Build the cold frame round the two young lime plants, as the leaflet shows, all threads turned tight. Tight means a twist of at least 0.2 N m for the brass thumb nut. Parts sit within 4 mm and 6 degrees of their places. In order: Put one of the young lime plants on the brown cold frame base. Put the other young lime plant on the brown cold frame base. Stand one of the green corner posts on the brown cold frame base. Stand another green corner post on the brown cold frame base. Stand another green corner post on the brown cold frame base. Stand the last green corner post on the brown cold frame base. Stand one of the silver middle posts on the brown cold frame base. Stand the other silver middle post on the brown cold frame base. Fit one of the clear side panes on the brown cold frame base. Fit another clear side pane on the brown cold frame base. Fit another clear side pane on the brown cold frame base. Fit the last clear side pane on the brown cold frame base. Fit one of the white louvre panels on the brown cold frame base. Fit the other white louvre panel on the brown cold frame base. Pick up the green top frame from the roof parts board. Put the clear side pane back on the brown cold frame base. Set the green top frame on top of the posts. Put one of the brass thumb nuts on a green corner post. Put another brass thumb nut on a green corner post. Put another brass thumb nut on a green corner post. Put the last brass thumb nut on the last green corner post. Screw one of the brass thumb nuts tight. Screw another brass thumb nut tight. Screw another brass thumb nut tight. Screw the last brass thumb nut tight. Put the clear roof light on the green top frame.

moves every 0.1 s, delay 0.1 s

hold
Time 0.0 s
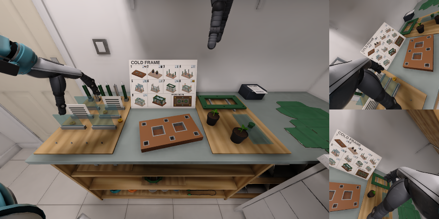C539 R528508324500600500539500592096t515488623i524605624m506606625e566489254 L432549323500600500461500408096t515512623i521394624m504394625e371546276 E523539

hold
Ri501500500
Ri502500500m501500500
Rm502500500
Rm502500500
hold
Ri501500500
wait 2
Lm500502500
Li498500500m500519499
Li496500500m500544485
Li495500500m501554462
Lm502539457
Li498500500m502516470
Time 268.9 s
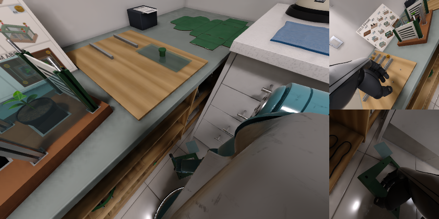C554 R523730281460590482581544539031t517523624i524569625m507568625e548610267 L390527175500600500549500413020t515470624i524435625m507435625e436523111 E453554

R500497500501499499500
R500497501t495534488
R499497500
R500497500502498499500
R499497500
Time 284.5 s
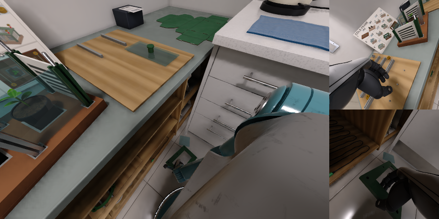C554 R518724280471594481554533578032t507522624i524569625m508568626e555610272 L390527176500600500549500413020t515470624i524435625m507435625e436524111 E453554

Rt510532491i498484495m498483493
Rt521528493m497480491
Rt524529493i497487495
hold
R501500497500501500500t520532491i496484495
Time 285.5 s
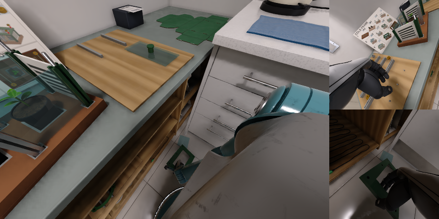C554 R518724278471593480554533578032t512522624i524570625m507568626e556610272 L390527176500600500549500413020t515470624i524435625m507435625e436524111 E453554

R502499497498501498500
R501499499
R499499500499500497500t508535488
R498499501499499496500
R497499501498499496500
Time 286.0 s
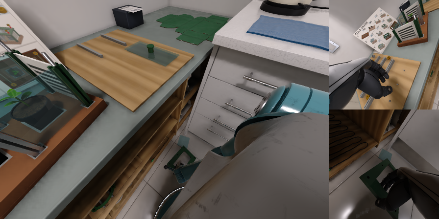C554 R519724277473594478556534576032t512522624i524570625m506568626e556610272 L390527176500600500549500413020t515470624i524435625m507435625e436524111 E453554

R497500501498498496500
R496500500498498495500
R497501500498497494500t508536488
R496501500498496493500
R496502501498496493500
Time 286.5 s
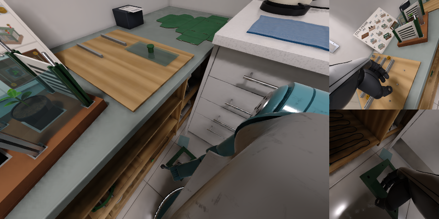C554 R518724277483595472555533577032t513522624i524570625m506568626e552610272 L390527176500600500549500413020t515470624i524435625m507435625e436524111 E453554

R496502499498496493500
R497502500498495492500
R496502499497495491500
R496503499497495492500
R498502499498497495500
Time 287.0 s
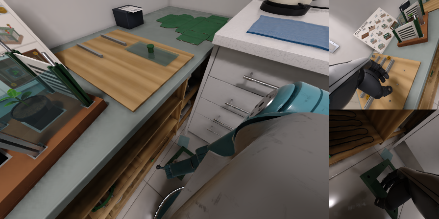C554 R516725276498594467553529580032t514522625i524570626m506568626e542610272 L390527176500600500549500413020t515470624i524435625m507435625e436524111 E453554

R500500500500498498500
hold
hold
hold
R501490500502500500500
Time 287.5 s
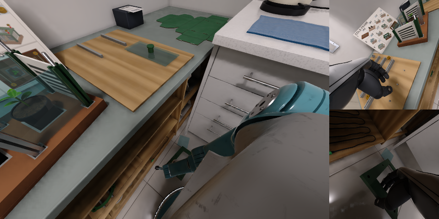C554 R516726276501594466552529581032t514522625i524570626m506568626e537610272 L390527176500600500549500413020t515470624i524435625m507435625e436524111 E453554

R502480500504500500500
R503475500505500501500t508535487i497479493e538500509
R502475500505500501500
R503475500505499500500
R502474499504498499500
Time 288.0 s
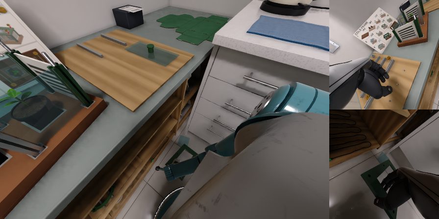C554 R517715276500596472551524583032t517522625i523570625m506567626e552610275 L390527176500600500549500413020t515470624i524435625m507435625e436524111 E453554

R501473499504497499500
R500473499505497499500t503535488
R500473499505496499500
R500473499505496498500
R500472499505495498500e510497506
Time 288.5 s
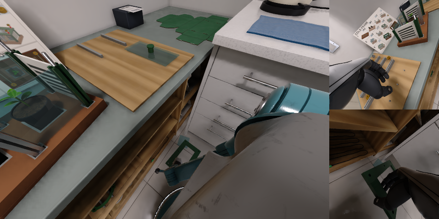C554 R518701276502598480546517587032t517522625i523570625m506567626e562608276 L390527176500600500549500413020t515470624i524435625m507435625e436524111 E453554

R499471499506494498500
R499470499506493498500
R499469498506492498500
R500469499506491497500
R500469499507491497500
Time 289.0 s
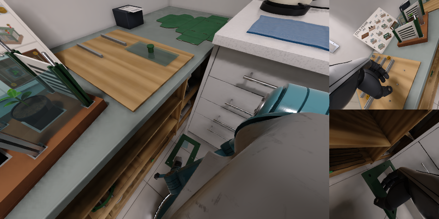C554 R518685276507599490535507593032t517522625i523570625m506567626e568607278 L390527176500600500549500413020t515470624i524435625m507435625e436524111 E453554

R499468498507490497500t503535488i499479493e504498507
R499469498507490498500e502498508
R499481499
R500493500502498499500
hold
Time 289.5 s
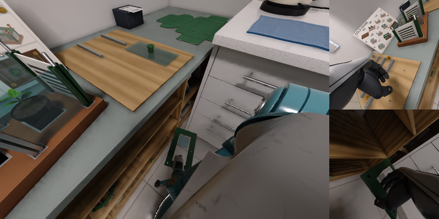C554 R517672276511599500522497598032t515522625i524569625m506568626e570606281 L390527176500600500549500413020t515470624i524435625m507435625e436524111 E453554

hold
R500500500
hold
R500500500500499500500
R499500501501494499500
R497499503501489498500
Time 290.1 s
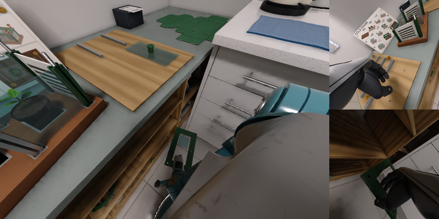C554 R517672276511599500521497598031t515522625i524569625m506568626e570606281 L390527176500600500549500413020t515470624i524435625m507435625e436524111 E453554

R496500504501486498500
R495501505501485498500
R494502506501486498500
R492502507501487498500
R492503507502487499500
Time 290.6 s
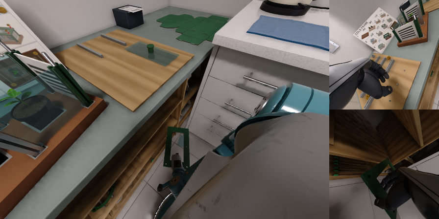C554 R515672278514599504498496600031t515522625i524569625m507568626e570605286 L390527176500600500549500413020t515470624i524435625m507435625e436524111 E453554

R492503507502487499500
R491503507502488499500e495497513
R490503508501488500500
R488504511501488500500
R486504513502487500500
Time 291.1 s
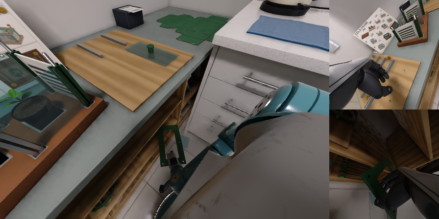C554 R510674282514599509475494597031t514522625i524569625m507568626e567604292 L390527176500600500549500413020t515470624i524435625m507435625e436524111 E453554

R482505515502487501500
R479505516502487501500
R479506517502488501500
R481506515502490501500
R485506512502492501500e491498510
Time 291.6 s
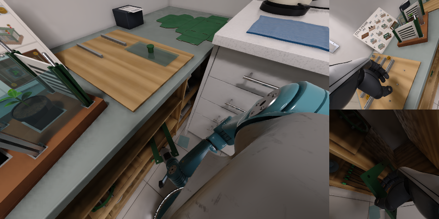C554 R501677290511598515453492588031t514522625i524569625m507568626e564602298 L390528176500600500549500413020t515470624i524435625m507435625e436524111 E453554

R489506508501494501500t506535488
R495505505
R499505501
R500505500
R500505500
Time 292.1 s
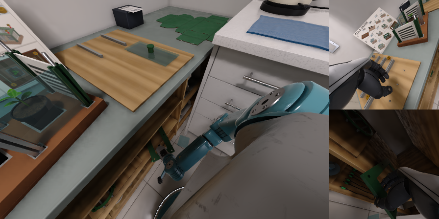C554 R496681294509598517446491583032t515522625i524569625m507568626e561602301 L390527176500600500549500413020t515470624i524435625m507435625e436524111 E453554

R500505500500500500500
R500504499
Rt506536487m499484492
R500501500500500500500
hold
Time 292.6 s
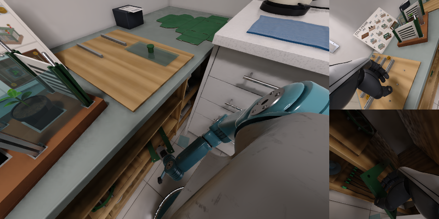C554 R496683294509598516446491583031t515522625i524569625m507567625e560602300 L390527176500600500549500413020t515470624i524435625m507435625e436524111 E453554

hold
hold
R500501500
R500503500502500501500
R500504499
R501505499502500501500t504528492i498485496m499488495
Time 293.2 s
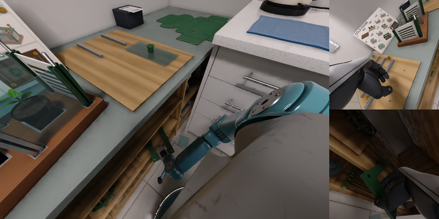C554 R496684294508598517446490583031t515522625i524569625m506567625e560602299 L390527176500600500549500413020t515470624i524435625m507435625e436524111 E453554

Rt501510499i499495499m500496499
R500501500t500499500i500501500m500501500
Rt500499500i500501500m500501500
Rt500499500i500502500m500502500
Rt500499500i500502500m500502500
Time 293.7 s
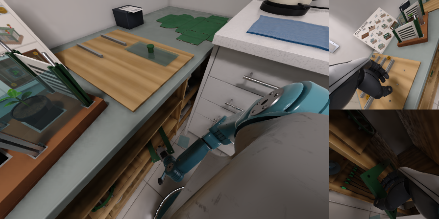C554 R496685294508598519446488583037t515519625i524571625m507569625e560603298 L390527176500600500549500413020t515470624i524435625m507435625e436524111 E453554

Rt500496499i500505500m500506500
Rt500491499i500510500m500511500
Rt500494500i500508500
Rt500497500i500504500
hold
Rt500501500
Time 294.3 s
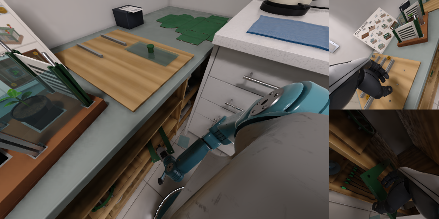C554 R496685294508598519446488583054t515512624i524581625m507580626e560603298 L390527176500600500549500413020t515470624i524435625m507435625e436524111 E453554

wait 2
R500500500499500501500
R500500500497502502500
R501500501494505503500
R501501501492506503500
R501501502491506504500
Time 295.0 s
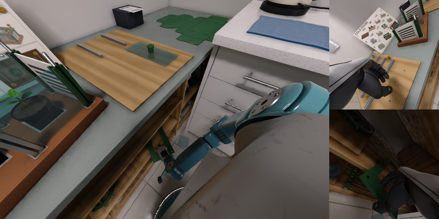C554 R496685294505599513450492586053t515512625i524581625m507581625e561603299 L390527176500600500549500413020t515470624i524435625m507435625e436524111 E453554

R501501501491506504500
R501500501492506504500
hold
hold
Rt500503500i500497500m500497500
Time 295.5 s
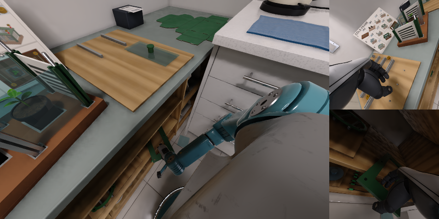C554 R496686294500600500458500591053t515512625i524581625m507581625e564601300 L390527176500600500549500413020t515470624i524435625m507435625e436524111 E453554

Rt500505500i500495500m500495500
R500501500t500501500i499499500m500499500
Rt501508499i499496500m500496499
Rt500502500i500498500m500498500
Rt500505499i500496499m500496499
Rt500511498i500493499m500493499
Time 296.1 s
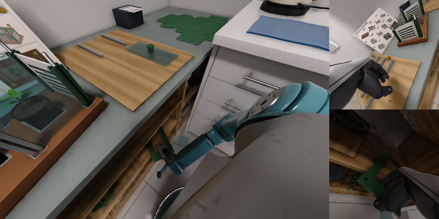C554 R496686294500600500457500591042t515519624i524576625m507576625e564601300 L390527176500600500549500413020t515470624i524435625m507435625e436524111 E453554

Rt500503500i500496500m500496500
Rt500497501i500497501m500497501
Rt500506500i500498500m500498500
Rt501518496i499494499m500494498
Rt502525493i499490497m499490496
Ri499489497
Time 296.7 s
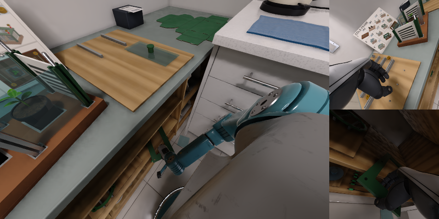C554 R496686294500600500457500591034t515522624i524571625m507571625e564601300 L390527176500600500549500413020t515470624i524435625m507435625e436524111 E453554

Rt502524493i499486497m499486496
hold
Rm500487496
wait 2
R501495499501500500500
R501490499503500500500e501499503
R501488499504500501500
R501489499
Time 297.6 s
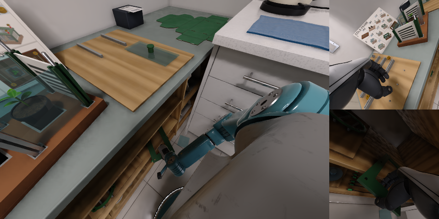C554 R497684294500600502457498590031t515524624i524570625m507570625e564601301 L390527176500600500549500413020t515470624i524435625m507435625e436524111 E453554

R504491496501501500500
R507491495501503500500
R510492491500506500500
R513492489500509500500
R515493487500511500500
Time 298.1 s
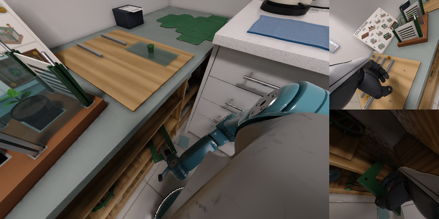C554 R500679291500600504463497593031t515524624i524570626m507570625e567600300 L390527176500600500549500413020t515470624i524435625m507435625e436524111 E453554

R516494487499512500500
R516496486499512499500e504503489
R514497487500512499500
R513499489500513500500
R512500490500514500500t504525492
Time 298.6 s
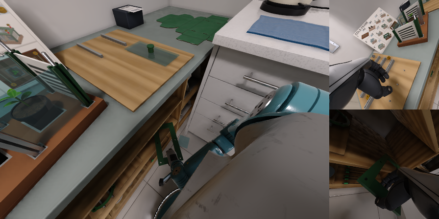C554 R508676284502600502484499599031t515524624i524570626m507570625e570602294 L390527176500600500549500413020t515470624i524435625m507435625e436524111 E453554

R511500491499514500500
R510499491499515500500
R510499491500517500500
R510500492500518500500e498504485
R509500492500519500500e497504486
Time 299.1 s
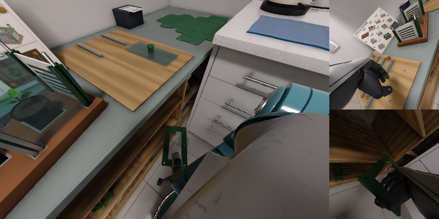C554 R514676279501600499513501599031t516525624i524571626m507571626e571604286 L390527176500600500549500413020t515470624i524435625m507435625e436524111 E453554

R509500493500518500500
R505499495500512500500
R502499498
Rt502524493i498486496
R500500500
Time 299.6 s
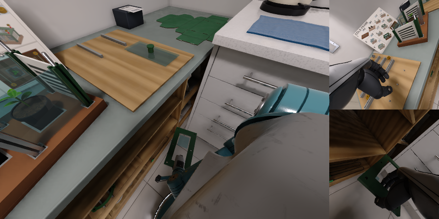C554 R517676277500600498533502594031t516525624i524571626m507571626e571605281 L390527176500600500549500413020t515470624i524435625m507435625e436524111 E453554

R500500500501500499500
hold
hold
R499510501499504501500
R497520501496509502500
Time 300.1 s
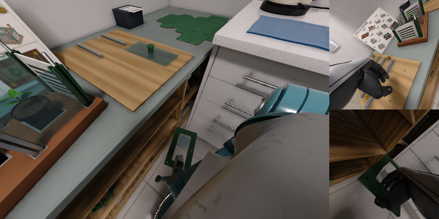C554 R517677277501600498534502594031t516525624i524571626m507571626e571605280 L390527176500600500549500413020t515470624i524435625m507435625e436524111 E453554

R497525500495511502500
R497524501495511502500
R498524501495510502500
R497524501495510502500e490503498
R497524501496509502500
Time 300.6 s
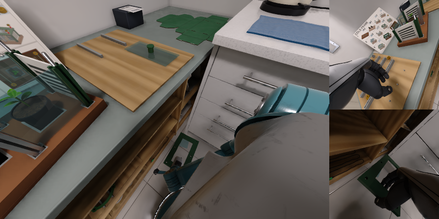C554 R515690277496599488551512585031t516525624i524571626m507571626e567607277 L390527176500600500549500413020t515470624i524435625m507435625e436524111 E453554

R497524502496509503500
R498524502496508503500
R498523502496507503500t501524493
R498523501496507503500
R498523502496507503500
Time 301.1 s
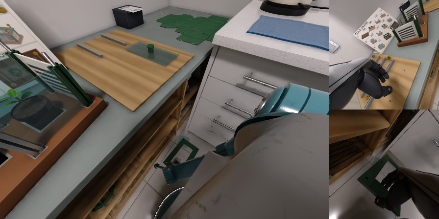C554 R513703277488597481562522575031t515525624i524571626m507571626e562608275 L390527176500600500549500413020t515470624i524435625m507435625e436524111 E453554

R498523502496507504500
R498522502497507504500
R499522501497507503500
R498522502497506503500
R498523502497505504500
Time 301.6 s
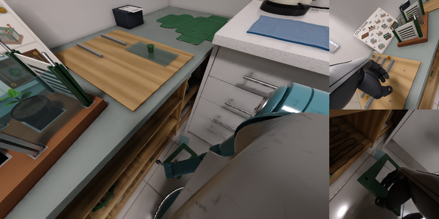C554 R512715278479595476569532565031t515524624i524570626m507571626e555610274 L390527176500600500549500413020t515470624i524435625m507435625e436524111 E453554

R499523502497505504500
R499522502497506503500
R499520501497506503500
R499512501498504502500
R500504501
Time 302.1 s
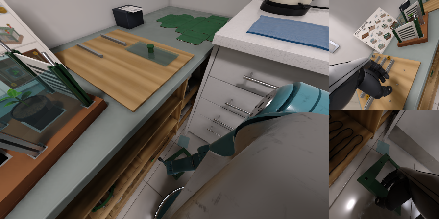C554 R511726278470592473572540556031t515524624i524570626m507571626e543610273 L390527176500600500549500413020t515470624i524435625m507435625e436524111 E453554

hold
hold
R503501502499499501500
R505503504497499502500
R506504505498499502500
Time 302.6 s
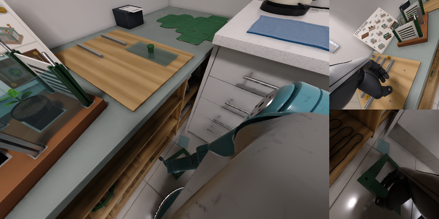C554 R512728279468590471572543555031t515525624i524570626m507571626e542610273 L390527176500600500549500413020t515470624i524435625m507435625e436524111 E453554

R504503506499500502500
R503502505
R502500505501500500500t504524493m499486494
R502500504502500499500
R502500504502500499500
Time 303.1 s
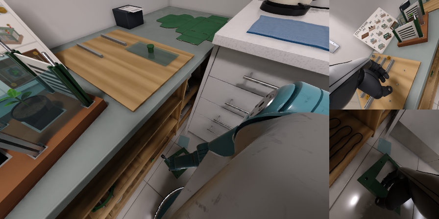C554 R513729282466589470571546554031t515524624i524570625m507571625e542610275 L390527176500600500549500413020t515470624i524435625m507435625e436524111 E453554

R501500503502500500500
R501500503502500500500
R502500502
R502500502501501499500
R504500501
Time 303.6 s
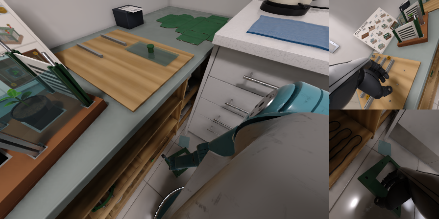C554 R514729283465590472571544555031t517524624i524571626m506570625e542610275 L390527176500600500549500413020t515470624i524435625m507435625e436524111 E453554

R504500501501501500500
R505501501501502500500t500524493m500488495
R506501502501502499500
R506501503501502499500
R506501503
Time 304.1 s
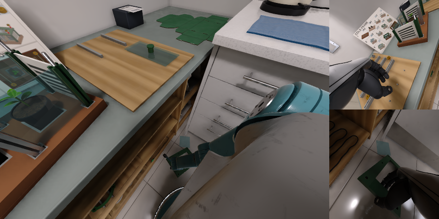C554 R516730284465590474573544553031t517524624i524571626m507570625e543610275 L390527176500600500549500413020t515470624i524435625m507435625e436524111 E453554

R506501504501502499500
R505501504501502499500
R504500505501502500500
R504500505501502500500
R504500505
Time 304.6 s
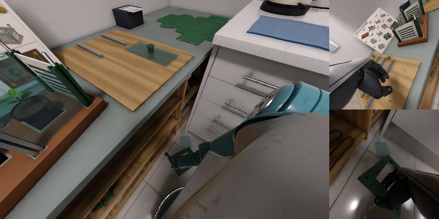C554 R519730286464590476575543550031t517524624i524571626m507570625e544610275 L390527176500600500549500413020t515470624i524435625m507435625e436524111 E453554

R503500505500502499500
R503500505500502499500t499524493
R503500505501502500500
R503500506501502500500
R503500506500502499500
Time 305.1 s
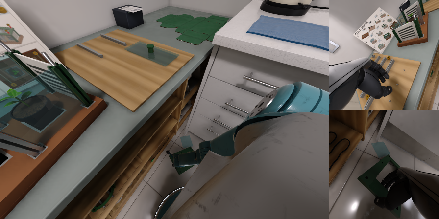C554 R521730288463590478577543547031t516524624i524571626m507570625e545610276 L390527176500600500549500413020t515470624i524435625m507435625e436524111 E453554

R502500507500502499500
R502500507501502500500
R503500507501502500500
R503500506500502500500
R501500503499503499500
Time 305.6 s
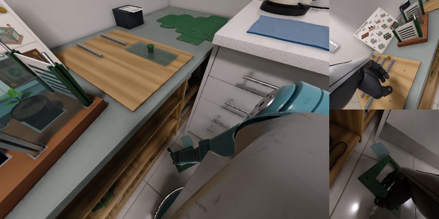C554 R522730292462590479579543544031t516524624i524571626m507570625e544610278 L390527176500600500549500413020t515470624i524435625m507435625e436524111 E453554

R500500500499503499500
R500499498499503499500
R500499498499503499500
R497498497499503499500
R494498497500502500500
